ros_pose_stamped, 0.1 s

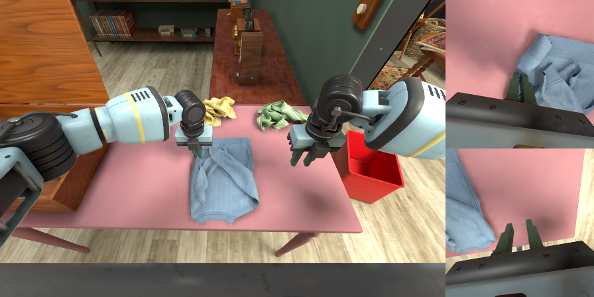R 467 -217 115, -1 1 -100, -1 -100 -1, 26. L 566 87 15, 0 -1 -100, -1 -100 1, 6. Base. Head 0 52. Camera 184 0 536, 62 0 -79, 0 -100 0
right_pose: {position: {x: 0.4675, y: -0.2168, z: 0.1146}, orientation: {x: -1.000, y: 0.005, z: 0.003, w: 0.007}}
right_gripper: {position: 0.0261}
left_pose: {position: {x: 0.5656, y: 0.0873, z: 0.0154}, orientation: {x: 1.000, y: -0.004, z: 0.000, w: 0.004}}
left_gripper: {position: 0.0056}
base: {forward: 0.0000, left: 0.0000, turn_left: 0.000}
head: {pan: 0.000, tilt: 0.908}

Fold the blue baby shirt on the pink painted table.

right_pose: {position: {x: 0.4675, y: -0.2165, z: 0.1145}, orientation: {x: -1.000, y: 0.005, z: 0.003, w: 0.007}}
left_pose: {position: {x: 0.5656, y: 0.0843, z: 0.0144}, orientation: {x: 1.000, y: -0.004, z: 0.000, w: 0.005}}
left_gripper: {position: 0.0006}
